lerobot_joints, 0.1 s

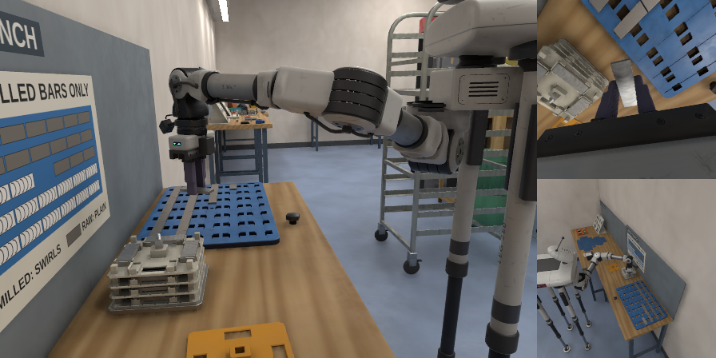R joints -61 111 87 88 69 93 -15, 767 135 155, 0 0 -100, -23 -97 0, 24. Torso joints 577. Base. Camera 462 926 377, 17 -95 -24, -99 -17 -3
{"j1.pos": -60.8, "j2.pos": 110.8, "j3.pos": 87.5, "j4.pos": 88.0, "j5.pos": 69.3, "j6.pos": 93.0, "j7.pos": -15.1, "grip.pos": 22, "t1.pos": 576.9, "forward.pos": 0.0, "left.pos": 0.0, "turn_left.pos": 0.0}

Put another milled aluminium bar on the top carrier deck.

{"j1.pos": -63.6, "j2.pos": 110.7, "j3.pos": 88.5, "j4.pos": 83.3, "j5.pos": 69.8, "j6.pos": 93.9, "j7.pos": -14.0, "grip.pos": 15, "t1.pos": 576.9, "forward.pos": 0.0, "left.pos": 0.0, "turn_left.pos": 0.0}
